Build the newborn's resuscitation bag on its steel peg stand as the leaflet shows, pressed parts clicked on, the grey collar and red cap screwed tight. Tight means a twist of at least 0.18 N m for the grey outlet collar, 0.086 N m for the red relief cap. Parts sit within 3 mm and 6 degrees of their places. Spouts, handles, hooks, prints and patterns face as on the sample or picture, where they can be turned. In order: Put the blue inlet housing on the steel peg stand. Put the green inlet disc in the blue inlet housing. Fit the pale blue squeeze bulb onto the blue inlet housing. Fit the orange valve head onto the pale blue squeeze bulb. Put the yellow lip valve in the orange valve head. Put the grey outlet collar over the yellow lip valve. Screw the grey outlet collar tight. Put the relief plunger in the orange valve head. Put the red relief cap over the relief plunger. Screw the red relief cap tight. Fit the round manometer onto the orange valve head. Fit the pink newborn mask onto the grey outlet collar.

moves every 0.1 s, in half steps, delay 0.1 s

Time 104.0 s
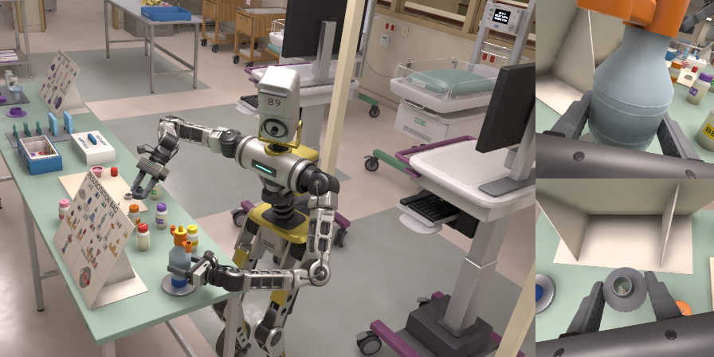C527 R416736649462575446417500556048e421712747 L455765598410509544544500590070e571766600

R572476421500474500500
R572474421498474501500
R572474423499476498500
R572474423500476500500
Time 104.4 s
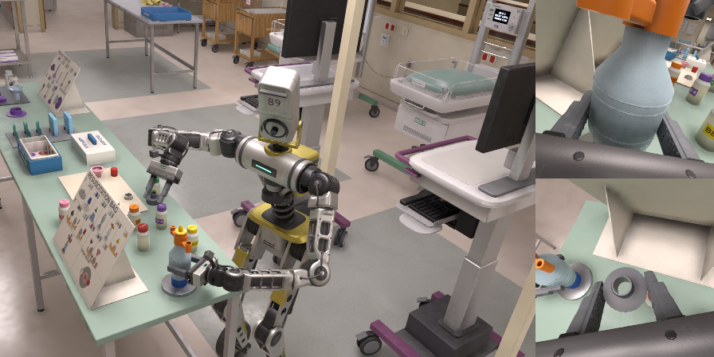C527 R434729630475575439407500537048e415715725 L455765598410509544544500590070e571766600

R572474423500474500500e499486402
R575474424500474500500
R575474424497474499500
R567476430497478499500
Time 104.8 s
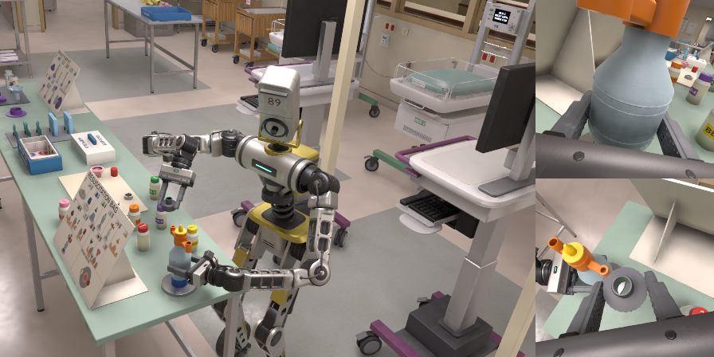C527 R449724615486575436402500521048e417713703 L455765598410509544544500590070e571766600

R556480444500482500500
R541486459500486500500
R525492473499490498500
R513494485
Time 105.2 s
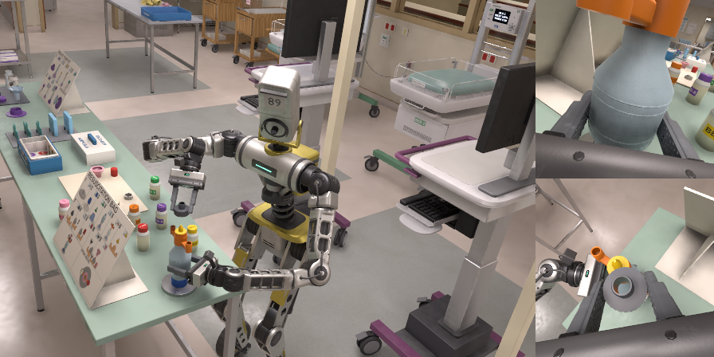C527 R459721605494575434400500510048e420711691 L455765598410509544544500590070e571766600

R509496491498498501500
R505498496
R501498497500498500500
hold
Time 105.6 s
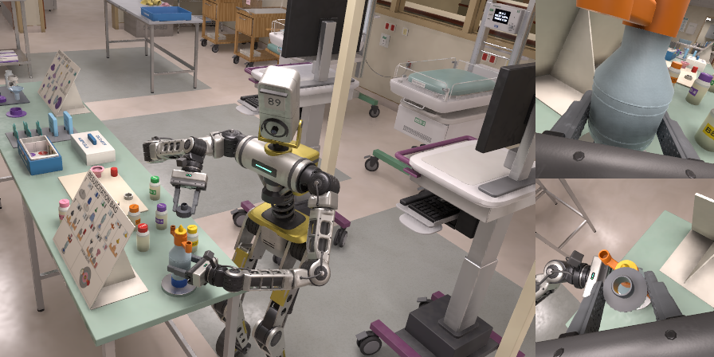C527 R460721604495575434400500508048e421710690 L455765598411509544544500590070e571766600

R500500500
hold
R499502489
R497504470
R496512458
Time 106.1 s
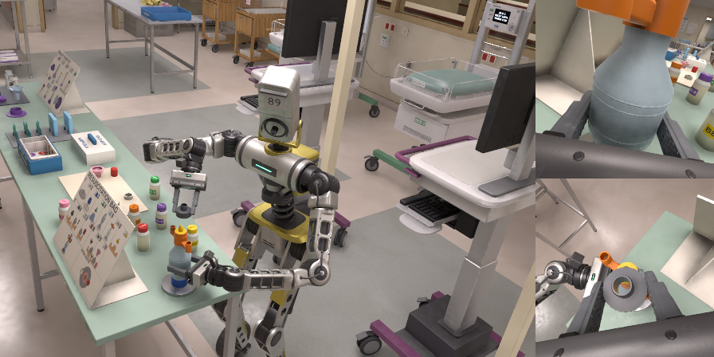C527 R460721600495575434400500508048e421710688 L455765598411509544544500590070e571766600

R496526458
R497536470
R499540487
R499532498
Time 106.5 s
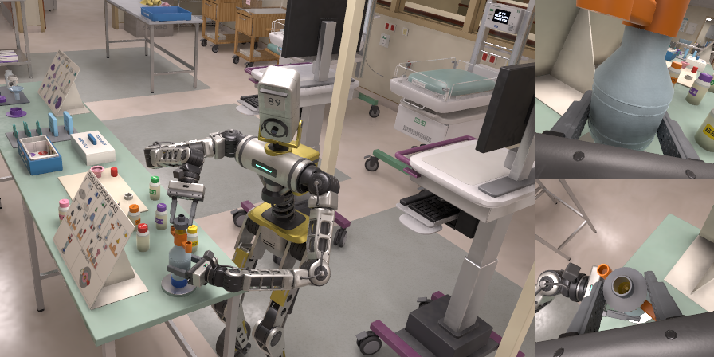C527 R459728594495575434400500508048e423714685 L455765598411509544544500590070e571766600

hold
hold
hold
hold
R500508500
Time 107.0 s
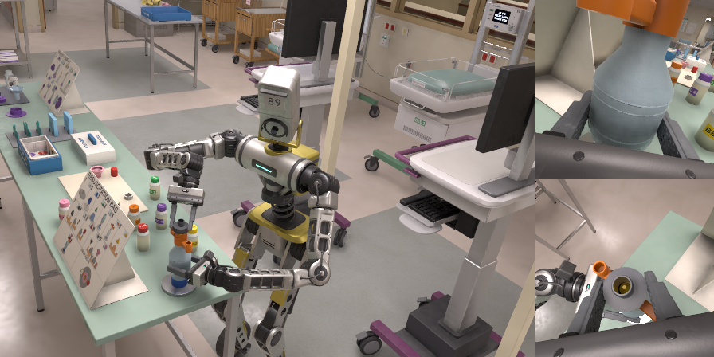C527 R459730594495575434400500508048e423715685 L455765598411509544544500590070e571766600

R499516498
R499514498
hold
hold
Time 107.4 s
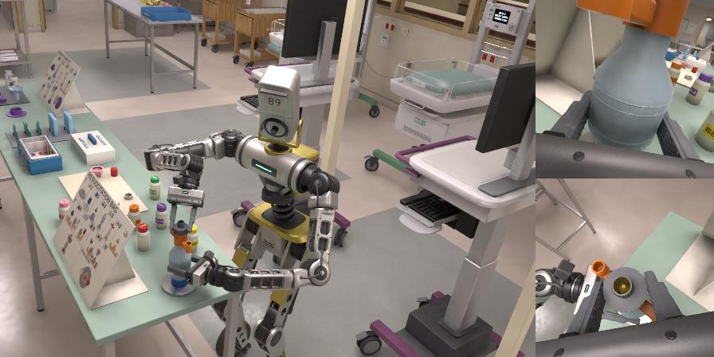C527 R459731594495574433400500508048e423716686 L455765598410509544544500590070e571766600

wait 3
R500502500
R500494500
R499490498
R500490500
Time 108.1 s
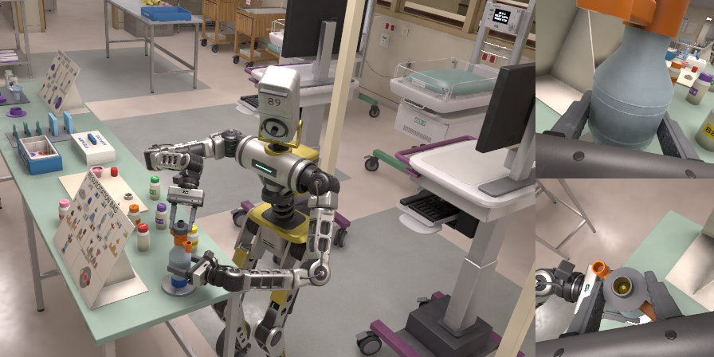C527 R459730594495575434400500508048e423715685 L455765598411509544544500590070e571766600

hold
hold
hold
R500504500
R500510500
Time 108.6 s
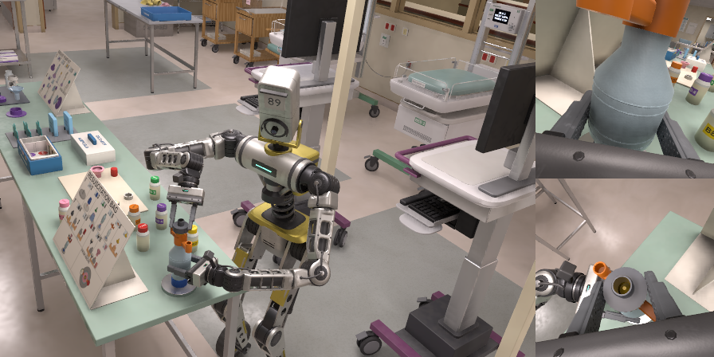C527 R459730594495575434400500508048e423715685 L455765598411509544544500590070e571766600

R500514500
R500512500
hold
hold
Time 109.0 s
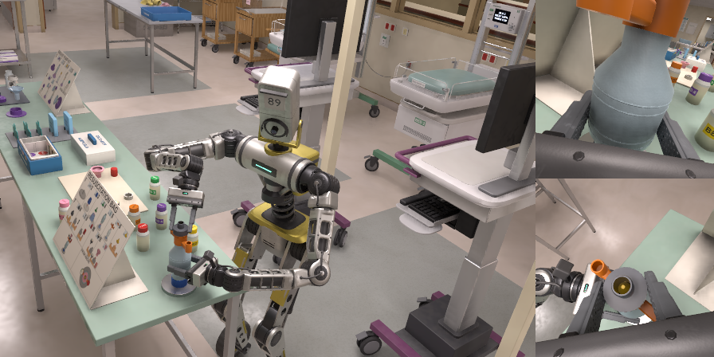C527 R459732594495575434400500508048e423716686 L455765598411509544544500590070e571766600

hold
R500502500500500500514
hold
hold
hold
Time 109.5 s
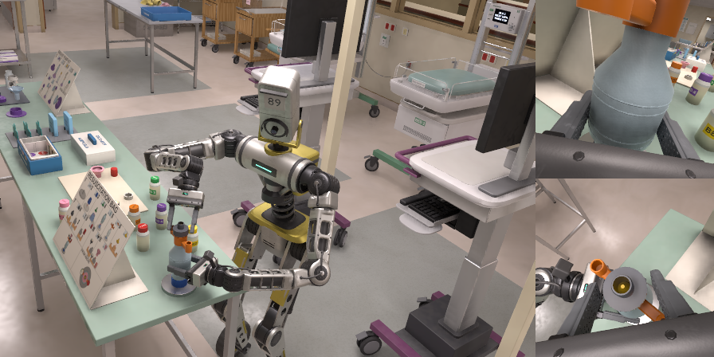C527 R459732594495575434400500508062e423717686 L455765598411509544544500590070e571766600

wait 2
R500502500513500499500
R500504500525500497500
R501504502530500497500
R502504504532500498500
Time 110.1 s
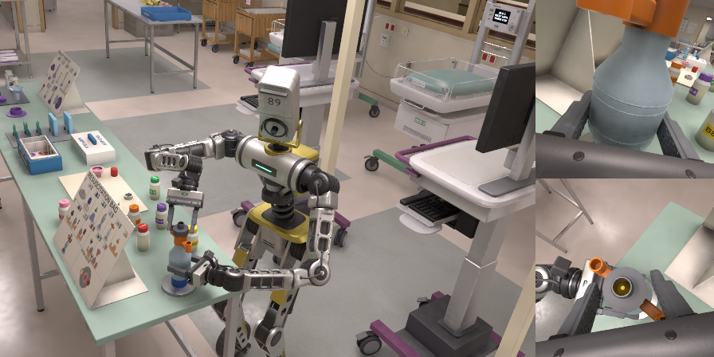C527 R459733594496582444400500508062e425713681 L455765598411509544544500590070e571766600

R501502502532500498500
R501502502532500498500
R500502504532500498500
R500502504531500497500
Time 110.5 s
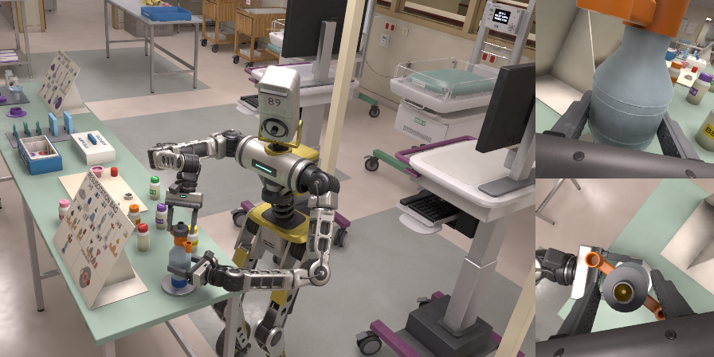C527 R459734595497594466400500508062e431707673 L455765598410509544544500590070e571766600

R502502504533500496500
R502502504532500498500e535468462
R502502504530500499500e534462469
R499500503528494498500e531460477
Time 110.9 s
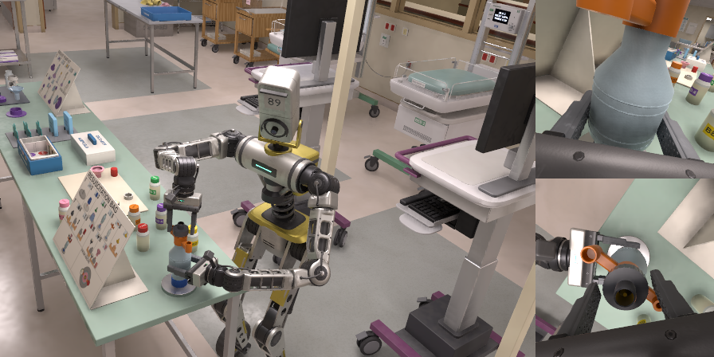C527 R459734596499600490400500508062e438701665 L455765598410509544544500590070e571766599

R498498501515458500500e519456489
R498500501504422500500
R499500503500406500500
R500500500500404500500
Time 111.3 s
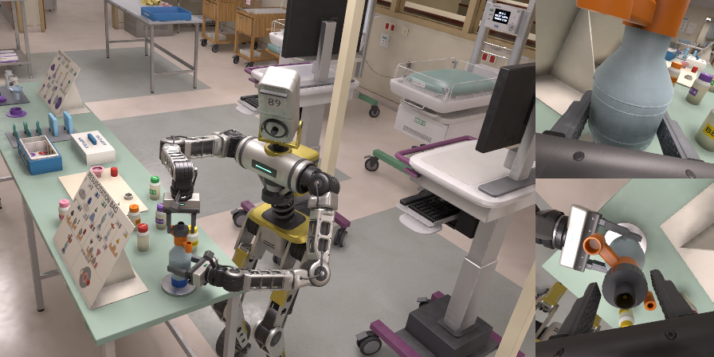C527 R459734596500600500405500468062e440695664 L455765598410509544544500590070e571766599

R500500500500402500500
R502500499500402500500
R500500500500402500500
R500500500500402500500
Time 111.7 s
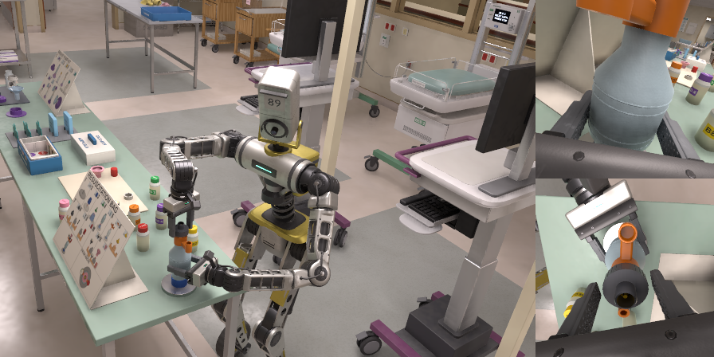C527 R459734596500600500452500412062e440696664 L455765598411509544544500590070e571766599

R500500500499404498500
R500500500499404498500
R500500500500402500500
R500500500501402502500
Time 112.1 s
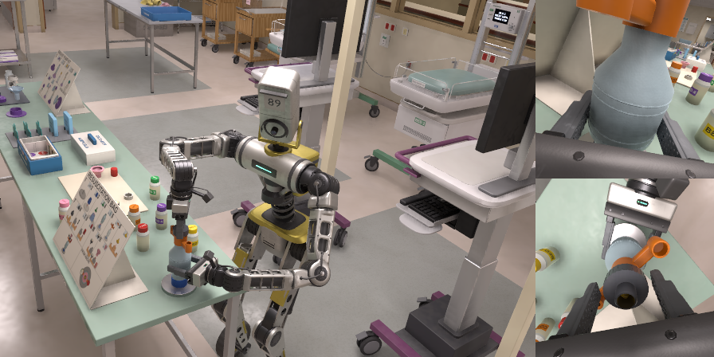C527 R459734596500600500524500403062e440696664 L455765598411509544544500590070e571766599

R500500500500402500500
R500500500500410500500
R500500500500444500500
hold
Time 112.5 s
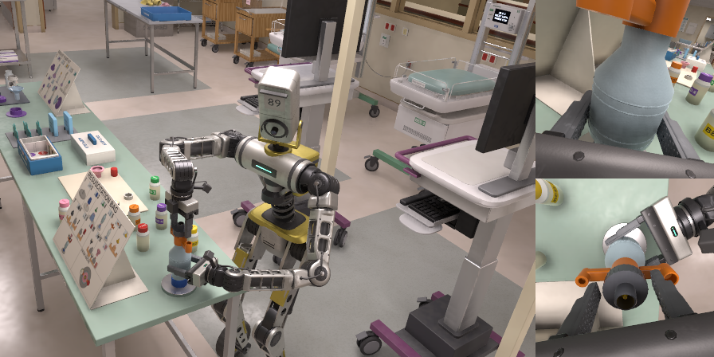C527 R459734596500600500580500440062e440697664 L455765598411509544544500590070e571766599

hold
R500500500500500500500
hold
R500500500500500500460
R500500500500500500460
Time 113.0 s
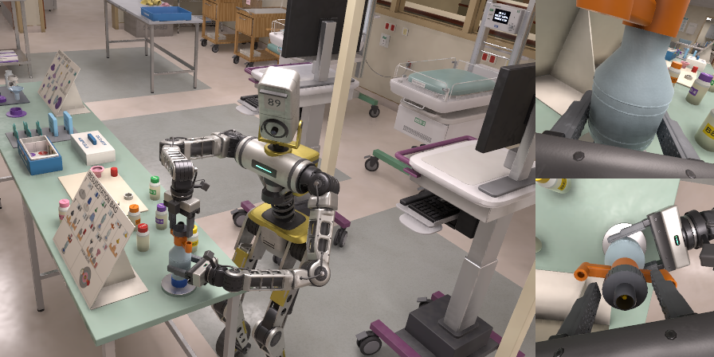C527 R459734596500600500582500443048e440697664 L455765598411509544544500590070e571766599

R500500500500500500460
R500500500500500500490
R500500500500500500490
R500500500500500500490
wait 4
R500500500500544500500
R500500500500588500500
R500500500500602500500
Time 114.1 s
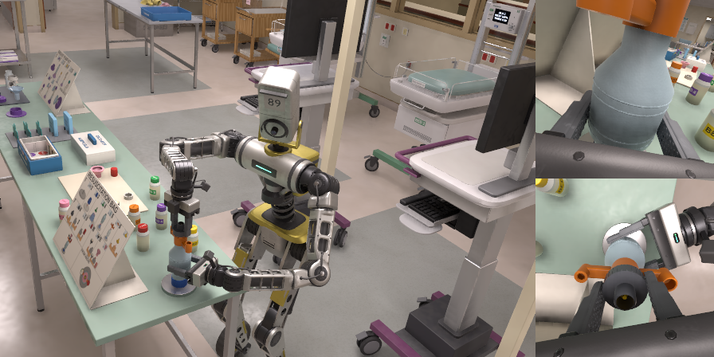C527 R459734596500600500567500425048e440696664 L455765598411509544544500590070e571766599

R500500500500602500500
R498500501500602500500
R498500501500604500500
R500500500500604500500
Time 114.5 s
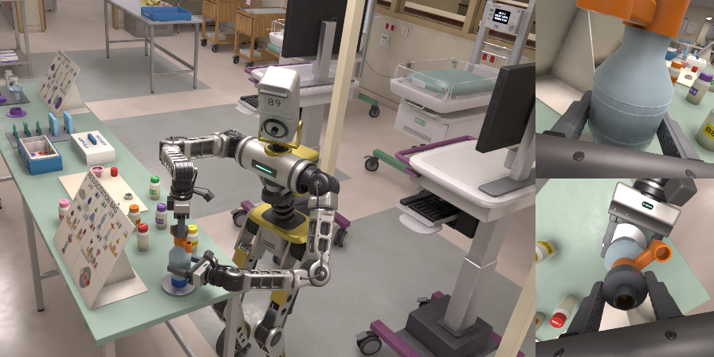C527 R459734596500600500495500400048e440696664 L455765598411509544544500590070e571766599

R500500500500602500500
R500500500502602499500
R500500500502604499500
R501500502500604500500
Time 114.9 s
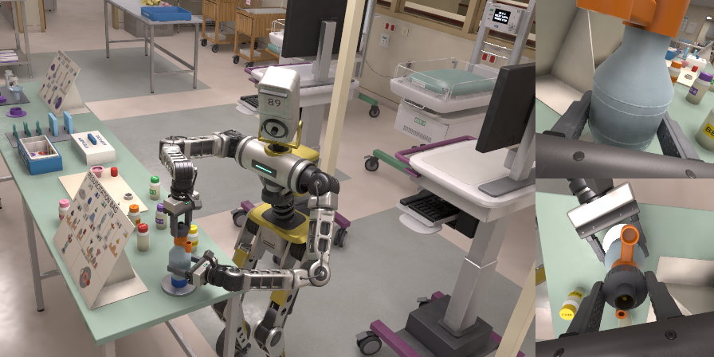C527 R459734596500600500426500433048e440695664 L455765598411509544544500590070e571766599

R501500502500602500500
R501500502502602499500
R500502500502602499500
R501502502502602499500
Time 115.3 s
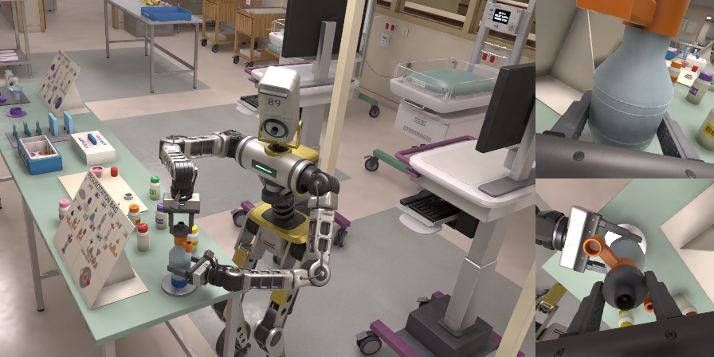C527 R459734596500600500400500505048e440695664 L455765598411509544544500590070e571766599

R501500502500604500500
R501500502500604500500
R501502502502602499500
R500502500502602499500
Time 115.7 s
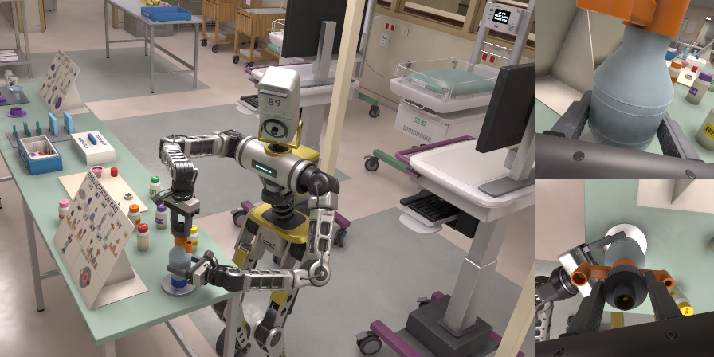C527 R459734596499600500433500574048e440694664 L455765598411509544544501590070e571766600

R503502501500604500500
R503502501500604500500
R500502500499594498500
R500500500499558498500
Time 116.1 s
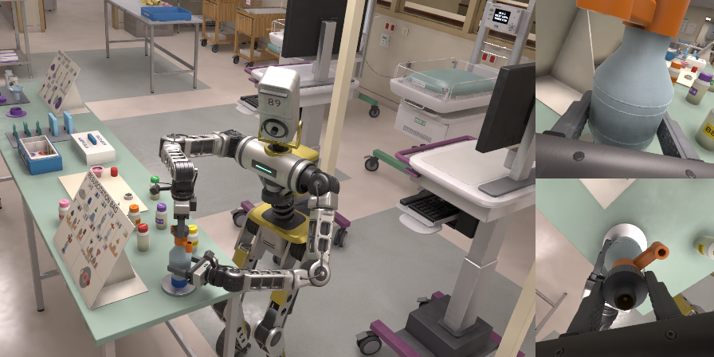C527 R459734596499600500505500600048e440693664 L455765598410508544544500590070e571766600

R502500499500522500500
hold
hold
R500500500499498498511
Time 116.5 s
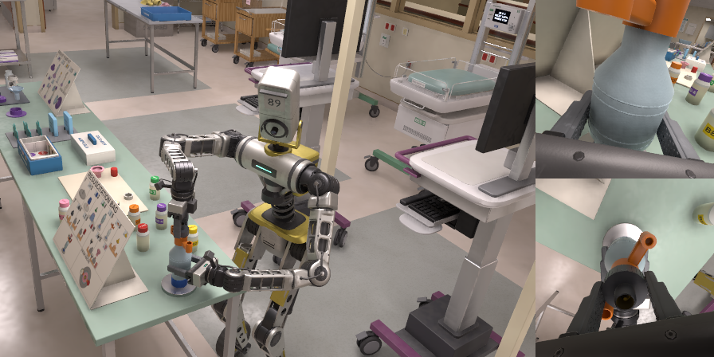C527 R459734596499600500522500597048e440693664 L455765598411508544544500590070e571766600

hold
R500500500500500500500
hold
hold
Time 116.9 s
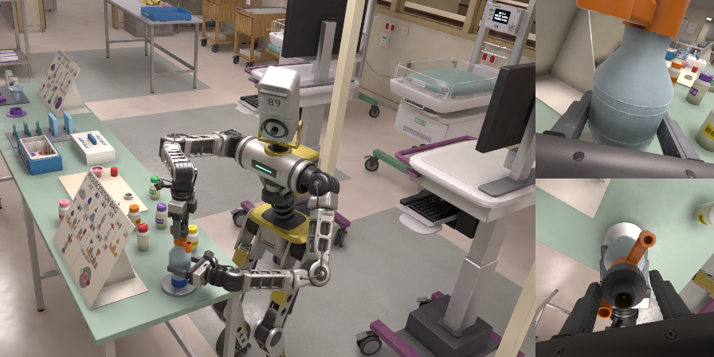C527 R459734596500600500522500598059e440693664 L455765598411509544544500590070e571766599

hold
R500500500500456500500
R500500500500412500500
R500502500500398500500
R500500500500398500500
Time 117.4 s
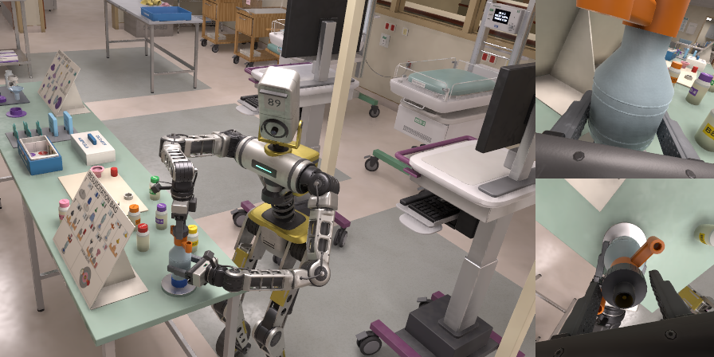C527 R459734596500600500480500598059e440694664 L455765598410509544544500590070e571766599

R500500500500398500500
R500500500500398500500
R500500500500398500500
R500500500500396500500
